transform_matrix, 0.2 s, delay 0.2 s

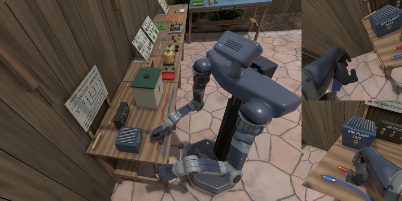R 488 -81 843, 25 37 -89, 84 -54 2, 14, tips 17 26 106, 17 68 108, 6 44 75, -10 40 66, -21 39 60. L 527 183 961, 2 -14 -99, -95 32 -6, 15, tips 17 -26 107, 17 -68 108, 6 -43 74, -10 -40 66, -21 -39 60. Base. Camera 594 502 1868, -14 -69 -71, -93 33 -14
right matrix: 0.474 0.843 0.253 0.488 0.757 -0.537 0.372 -0.081 0.449 0.015 -0.893 0.843; gripper: 0.014; thumb: 0.017 0.026 0.106; index: 0.017 0.068 0.108; middle: 0.006 0.044 0.075; ring: -0.010 0.040 0.066; little: -0.021 0.039 0.060
left matrix: -0.325 -0.945 0.020 0.527 -0.937 0.319 -0.141 0.183 0.127 -0.064 -0.990 0.961; gripper: 0.015; thumb: 0.017 -0.026 0.107; index: 0.017 -0.068 0.108; middle: 0.006 -0.043 0.074; ring: -0.010 -0.040 0.066; little: -0.021 -0.039 0.060
base: 0.000 0.000 0.000

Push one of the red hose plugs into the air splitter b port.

right matrix: 0.464 0.854 0.235 0.486 0.761 -0.520 0.389 -0.075 0.454 -0.001 -0.891 0.839; gripper: 0.015; thumb: 0.017 0.027 0.106; ring: -0.010 0.040 0.067
left matrix: -0.204 -0.978 -0.029 0.537 -0.964 0.206 -0.166 0.236 0.169 -0.006 -0.986 0.965; index: 0.017 -0.067 0.108; little: -0.021 -0.039 0.059
